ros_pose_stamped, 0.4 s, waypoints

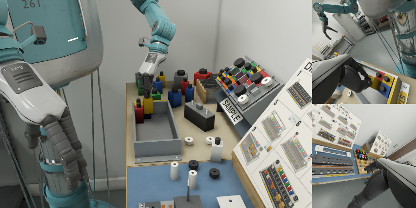R 507 -253 272, 0 0 -100, 100 0 0, 96, tips 15 -12 123, 21 106 124, 4 106 125. L 252 231 120, 0 -3 -100, -31 95 -3, 3, tips 18 -33 124, 17 -57 125, 6 -45 63. Base. Camera 814 -390 512, -57 68 -46, 77 64 -1
right_pose: {position: {x: 0.5074, y: -0.2534, z: 0.2719}, orientation: {x: 0.707, y: 0.707, z: 0.000, w: 0.000}}
right_gripper: {position: 0.0960}
right_thumb: {thumb_x: 0.0150, thumb_y: -0.0120, thumb_z: 0.1231}
right_index: {index_x: 0.0212, index_y: 0.1056, index_z: 0.1243}
right_middle: {middle_x: 0.0040, middle_y: 0.1063, middle_z: 0.1253}
left_pose: {position: {x: 0.2515, y: 0.2309, z: 0.1196}, orientation: {x: 0.156, y: -0.988, z: 0.015, w: 0.001}}
left_gripper: {position: 0.0028}
left_thumb: {thumb_x: 0.0181, thumb_y: -0.0331, thumb_z: 0.1237}
left_index: {index_x: 0.0171, index_y: -0.0572, index_z: 0.1254}
left_middle: {middle_x: 0.0064, middle_y: -0.0446, middle_z: 0.0629}
base: {forward: 0.0000, left: 0.0000, turn_left: 0.000}

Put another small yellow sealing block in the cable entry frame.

right_pose: {position: {x: 0.5075, y: -0.2534, z: 0.2723}, orientation: {x: 0.707, y: 0.707, z: 0.000, w: 0.000}}
left_pose: {position: {x: 0.2496, y: 0.2313, z: 0.0858}, orientation: {x: 0.157, y: -0.988, z: 0.012, w: 0.011}}
left_gripper: {position: 0.0000}
left_thumb: {thumb_x: 0.0168, thumb_y: -0.0472, thumb_z: 0.1197}
left_index: {index_x: 0.0188, index_y: -0.0430, index_z: 0.1204}
left_middle: {middle_x: 0.0064, middle_y: -0.0446, middle_z: 0.0637}
base: {forward: 0.0000, left: -0.0001, turn_left: 0.000}
